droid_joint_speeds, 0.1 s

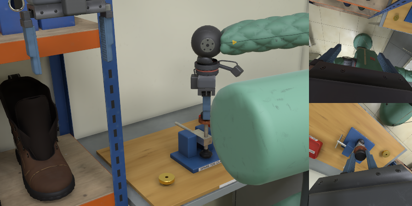R joints -34 127 50 118 -60 84 2, 624 -283 1085, 0 0 -100, -77 64 0, 31. L joints 158 46 -103 115 147 -104 71, 414 163 1363, 0 0 -100, 0 -100 0, 110. Torso joints 508. Base. Camera -172 354 1515, 81 -47 -36, -52 -86 -4

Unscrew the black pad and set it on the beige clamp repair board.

[-0.26, -0.11, 0.34, 0.00, -0.11, 0.17, -1.92, 1.00, 0.00, 0.00, 0.00, 0.00, 0.00, 0.00, 0.00, 0.00, 0.002, 0.000, 0.000, 0.00]
